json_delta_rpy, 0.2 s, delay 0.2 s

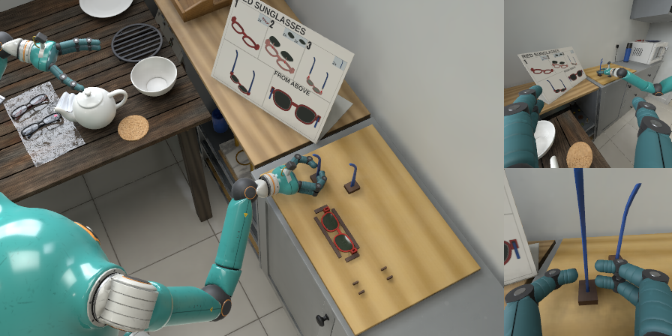R 689 -378 861, 81 -53 -25, -55 -84 1, 21, tips 0 -22 130, 12 17 131, -12 16 130. L 541 274 1068, 38 -90 -20, -93 -37 -5, 126, tips 0 75 145, 12 -74 147, -12 -74 147. Base. Camera -131 -727 2322, 43 30 -85, 53 -85 -3

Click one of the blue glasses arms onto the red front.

{"right": {"grip": 0.06, "thumb": {"thumb_x": 0.0, "thumb_y": 2.4, "thumb_z": 0.1}, "index": {"index_x": 0.0, "index_y": -2.9, "index_z": 0.0}, "middle": {"middle_x": 0.0, "middle_y": -2.9, "middle_z": 0.0}}}
